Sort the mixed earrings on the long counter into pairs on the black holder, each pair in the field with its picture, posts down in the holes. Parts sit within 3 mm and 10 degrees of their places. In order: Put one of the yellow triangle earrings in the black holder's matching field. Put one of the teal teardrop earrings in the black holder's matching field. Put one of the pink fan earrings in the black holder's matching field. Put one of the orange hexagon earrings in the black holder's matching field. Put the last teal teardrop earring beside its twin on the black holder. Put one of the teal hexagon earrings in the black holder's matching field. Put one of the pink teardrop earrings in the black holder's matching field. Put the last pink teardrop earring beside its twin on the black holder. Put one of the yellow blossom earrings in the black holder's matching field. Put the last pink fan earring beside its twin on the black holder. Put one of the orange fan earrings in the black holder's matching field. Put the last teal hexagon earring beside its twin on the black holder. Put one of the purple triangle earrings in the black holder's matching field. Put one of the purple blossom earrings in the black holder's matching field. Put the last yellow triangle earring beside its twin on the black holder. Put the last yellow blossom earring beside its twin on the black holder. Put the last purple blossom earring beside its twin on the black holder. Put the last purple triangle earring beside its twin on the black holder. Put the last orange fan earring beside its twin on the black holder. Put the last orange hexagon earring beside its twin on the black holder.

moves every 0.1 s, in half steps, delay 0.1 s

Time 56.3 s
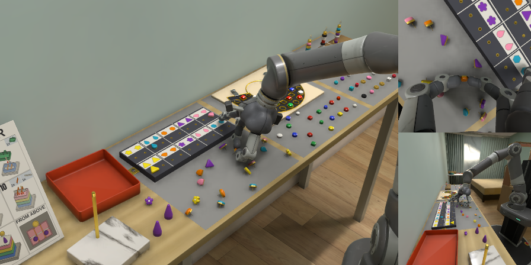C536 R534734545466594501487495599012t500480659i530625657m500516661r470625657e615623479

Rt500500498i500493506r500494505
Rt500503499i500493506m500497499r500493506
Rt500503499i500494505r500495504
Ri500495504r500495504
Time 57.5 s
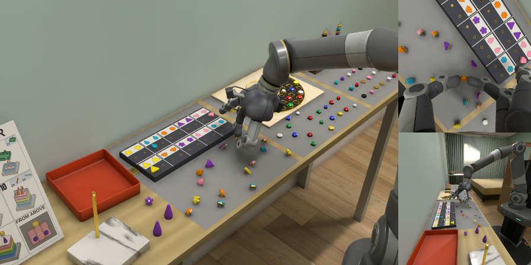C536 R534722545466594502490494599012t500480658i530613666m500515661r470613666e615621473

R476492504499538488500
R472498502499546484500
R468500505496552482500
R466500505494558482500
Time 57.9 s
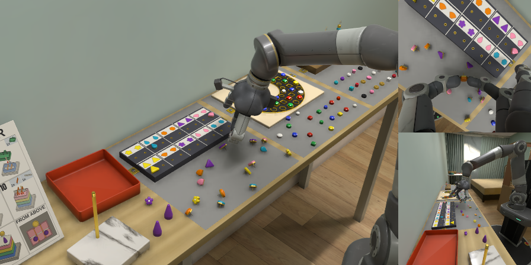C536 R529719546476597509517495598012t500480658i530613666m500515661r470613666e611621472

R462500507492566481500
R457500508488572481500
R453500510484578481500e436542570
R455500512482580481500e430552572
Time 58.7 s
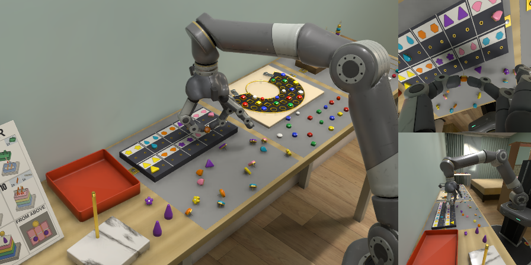C536 R511719550508599492596495527012t500480658i530613666m500515661r470613666e585638497

R461502513474580502500
R461500511474580506500e499532536
R463500511477580512500e518514527
R465500513479578516500e531494511
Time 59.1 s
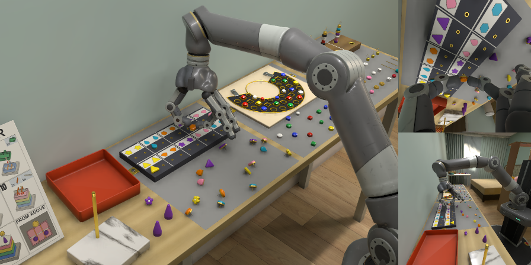C536 R502720552495595471594494466012t500480658i530613666m500515661r470613666e578648506

R467500509481576518500e540478497
R466500507484572519500e543466484
R472498506490562519500e540462476
R478500506493552517500e527462468
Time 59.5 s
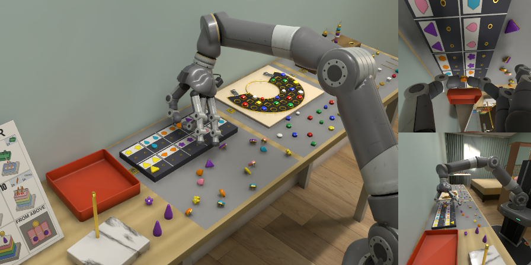C536 R493720554466588468560494420012t500480658i530613666m500515661r470613666e585645506

R484508503495538512500e511468465
R490518501499526510500e500478472
R494528503501516506500e494488480
R498532500e494498495
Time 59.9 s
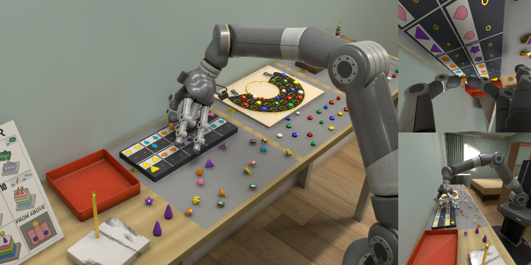C536 R489722555450583477534495406012t500480658i530613666m500515661r470613666e588639500

R500526500500502502500e498502502
R502514502
R502504500
hold
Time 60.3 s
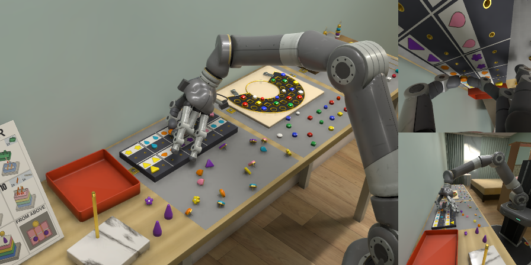C536 R488727555448583479531495405012t500480658i530613666m500515661r470613666e587639500

hold
R500500498
hold
R498504500502500496500
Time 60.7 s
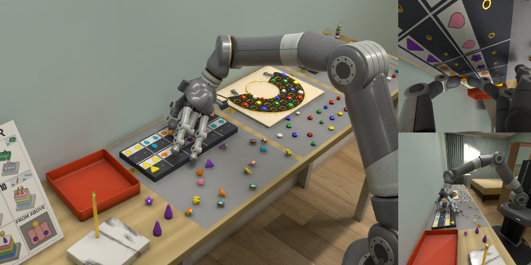C536 R488728555448583479531495405012t500480658i530613666m500515661r470613666e587639499

R500508500501502494500e485500491
R500510500499504494500e483498489
R502510498e487500493
R502510500e490500495
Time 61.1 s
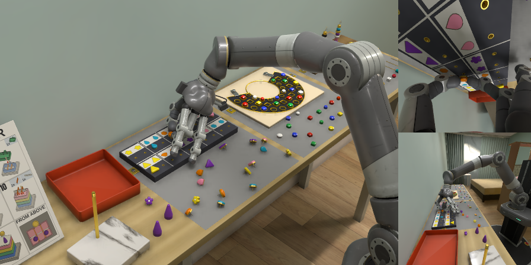C536 R488729555450585480529494404012t500480658i530613666m500515661r470613666e584639498

R500508500e492500495
hold
hold
hold
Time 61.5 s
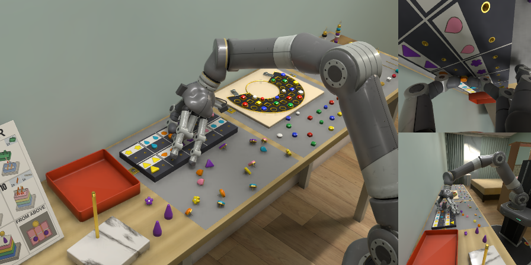C536 R489731555451585480529494404012t500480658i530613666m500515661r470613666e583639497

Rt500501499m500498499
Rt500501500m500499500
Rt500499500m500501500
Rt500497500m500503500
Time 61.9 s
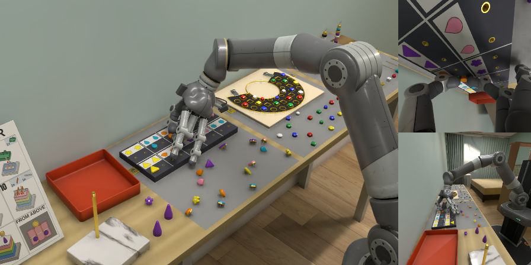C536 R489731555451585480529494404012t500480658i530613666m500515661r470613666e583639497

Rt500496500m500504500
Rt500499500i500505497m500505500r500505497
Ri500508494m500503500r500508494
Ri500508493r500508494
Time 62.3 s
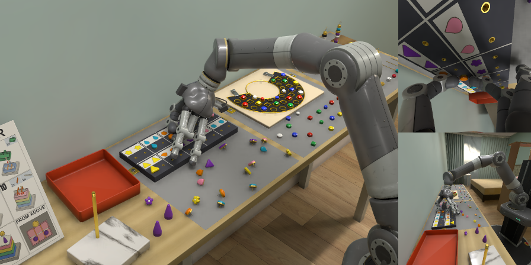C536 R489731555451585480529494404019t500477658i530616664m500519661r470616664e583639497

R500496500i500506495r500506495
R500488500i500505496m500500499r500504496
R502474500500500498500r500503498
R506456499500496496500i500501499
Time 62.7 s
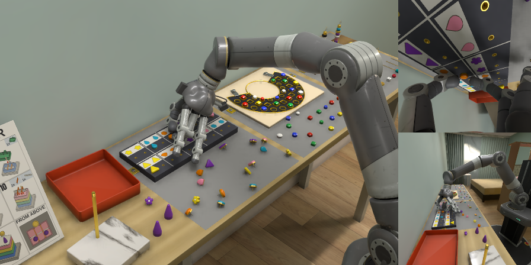C536 R489729555451585480529494404019t500478658i530624657m500520660r470623658e583639497

R514450499501488492500r500501499
R530462499505474486500
R548480498508458477500i500502498
R568492494511442467500
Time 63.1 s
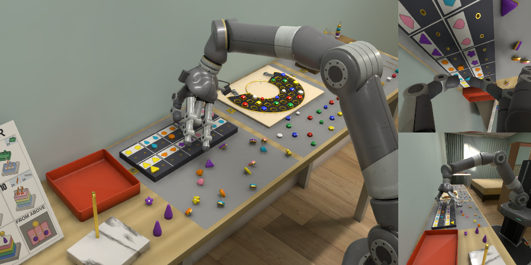C536 R494720555461589476542494409019t500478658i530623659m500520660r470624657e582638496

R580498493517432462500
R584500491525426462500
R588500491529424463500
R589500488533424467500e523458442
